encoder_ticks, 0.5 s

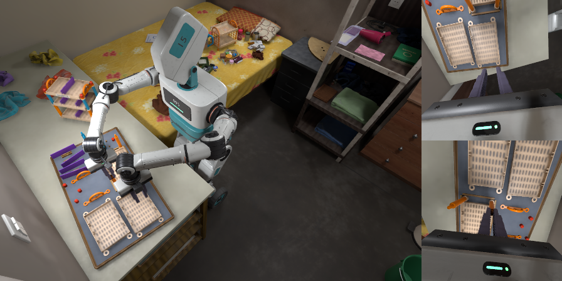R joints 99 4 -100 55 -77 87 -31, 565 -27 152, 1 0 -100, 99 -15 1, 8. L joints 127 29 -125 74 -56 86 -63, 539 220 263, 0 0 -100, -99 13 -1, 27. Torso joints 348. Base. Camera 650 701 1218, -44 -41 -80, -70 71 3
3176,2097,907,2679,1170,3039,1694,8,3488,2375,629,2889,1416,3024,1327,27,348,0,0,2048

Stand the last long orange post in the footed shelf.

3163,2097,902,2677,1165,3029,1692,0,3486,2371,629,2882,1417,3027,1323,27,347,0,0,2048
